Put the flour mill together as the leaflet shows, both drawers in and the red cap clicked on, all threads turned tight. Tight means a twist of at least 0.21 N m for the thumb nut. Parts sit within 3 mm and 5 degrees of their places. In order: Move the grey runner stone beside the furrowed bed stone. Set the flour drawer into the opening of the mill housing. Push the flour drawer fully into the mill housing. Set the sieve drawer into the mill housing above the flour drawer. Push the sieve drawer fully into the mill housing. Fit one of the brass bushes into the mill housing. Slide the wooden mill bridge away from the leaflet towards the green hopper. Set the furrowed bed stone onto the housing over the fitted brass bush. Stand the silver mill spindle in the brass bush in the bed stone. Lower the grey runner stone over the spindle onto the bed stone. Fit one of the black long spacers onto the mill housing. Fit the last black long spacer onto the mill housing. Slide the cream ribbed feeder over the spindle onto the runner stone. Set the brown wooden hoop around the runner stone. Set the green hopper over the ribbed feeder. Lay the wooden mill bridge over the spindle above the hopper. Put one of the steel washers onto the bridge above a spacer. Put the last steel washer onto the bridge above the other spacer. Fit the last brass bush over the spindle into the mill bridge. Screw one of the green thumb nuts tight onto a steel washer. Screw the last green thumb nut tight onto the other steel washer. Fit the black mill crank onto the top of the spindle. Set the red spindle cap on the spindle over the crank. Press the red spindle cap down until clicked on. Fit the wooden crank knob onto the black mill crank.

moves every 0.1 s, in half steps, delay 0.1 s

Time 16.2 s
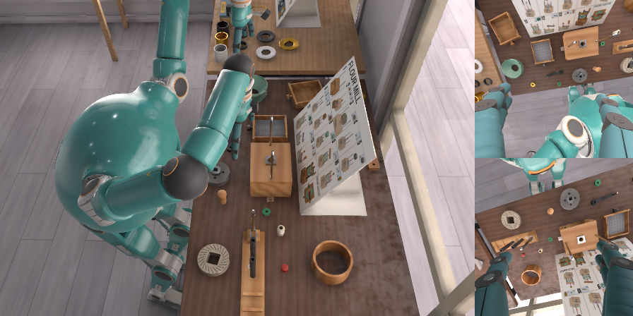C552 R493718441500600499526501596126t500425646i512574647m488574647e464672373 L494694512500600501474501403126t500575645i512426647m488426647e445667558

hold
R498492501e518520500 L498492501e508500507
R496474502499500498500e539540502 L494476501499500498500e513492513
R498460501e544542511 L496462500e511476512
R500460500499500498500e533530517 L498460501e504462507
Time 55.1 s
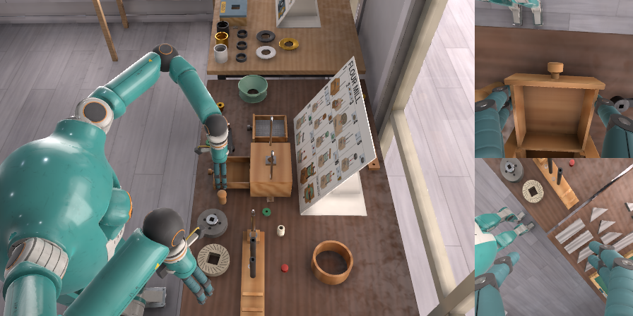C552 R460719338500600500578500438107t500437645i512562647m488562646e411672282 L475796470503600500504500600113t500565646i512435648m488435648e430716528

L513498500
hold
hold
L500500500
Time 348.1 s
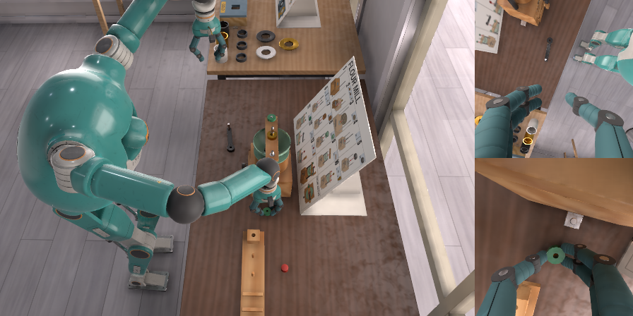C552 R511802430501600500597499526018t500483644i512519646m488517646e457716384 L467718532500600501403500474036t500526645i512474647m488474646e430683592

R487446505
R478440509e492456488
R471438513500502500500
R463442516
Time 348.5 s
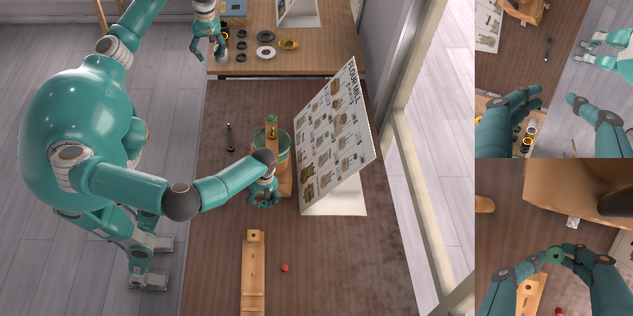C552 R507790432501600500597498526018t500483644i512519646m488517646e456709382 L467718532500600501403500474036t500526645i512474647m488474646e430683592

R460444518
R460444518
R461444520
R464446523499502503500
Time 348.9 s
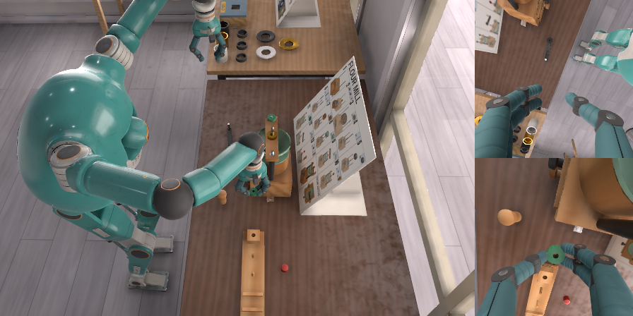C552 R499778435502600501597498525018t500483644i512519646m488517646e453700379 L467718532500600501403500474036t500526645i512474647m488474646e430683592

R466444526
R470440524
R476440523e493464508
R483438524e493462513
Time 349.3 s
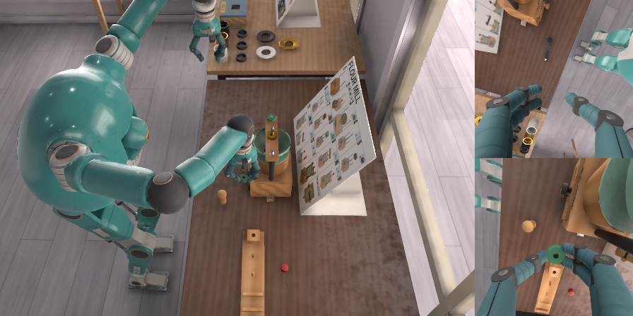C552 R492765441501600500597499524018t500483644i512519646m488517646e451694379 L467718532500600501403500474036t500526645i512474647m488474646e430683592

R490436525
R499432525500502500500
R509438522
R520436521
